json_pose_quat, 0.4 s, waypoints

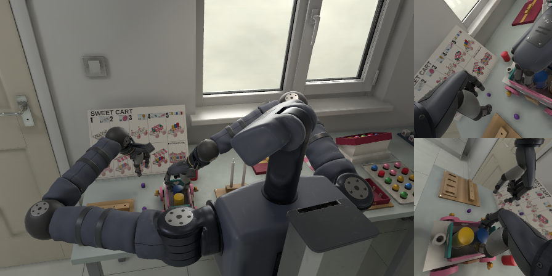R 454 149 110, 3 2 -100, 60 80 3, 31, tips 15 23 124, 24 68 126, 6 69 126, -10 43 56, -22 41 51. L 541 260 162, 1 0 -100, -82 57 -1, 23, tips 15 -21 124, 16 -74 125, 6 -43 74, -10 -41 66, -21 -39 60. Base. Camera -391 323 868, 81 -27 -53, -30 -95 2
{"right": {"position": [0.454, 0.149, 0.110], "rotation": [0.011, 0.318, 0.948, 0.013], "gripper": 0.031, "thumb": [0.015, 0.023, 0.124], "index": [0.024, 0.068, 0.126], "middle": [0.006, 0.069, 0.126], "ring": [-0.010, 0.043, 0.056], "little": [-0.022, 0.041, 0.051]}, "left": {"position": [0.541, 0.260, 0.162], "rotation": [0.002, -0.463, 0.886, -0.002], "gripper": 0.023, "thumb": [0.015, -0.021, 0.124], "index": [0.016, -0.074, 0.125], "middle": [0.006, -0.043, 0.074], "ring": [-0.010, -0.041, 0.066], "little": [-0.021, -0.039, 0.060]}, "base": [0.000, 0.000, 0.000]}

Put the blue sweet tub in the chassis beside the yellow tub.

{"right": {"position": [0.454, 0.149, 0.109], "gripper": 0.042, "thumb": [0.015, 0.016, 0.124], "index": [0.024, 0.076, 0.126], "middle": [0.006, 0.076, 0.126], "ring": [-0.010, 0.042, 0.058], "little": [-0.022, 0.041, 0.052]}, "left": {"gripper": 0.037, "thumb": [0.015, -0.011, 0.124], "index": [0.016, -0.083, 0.125], "middle": [0.006, -0.044, 0.074]}}
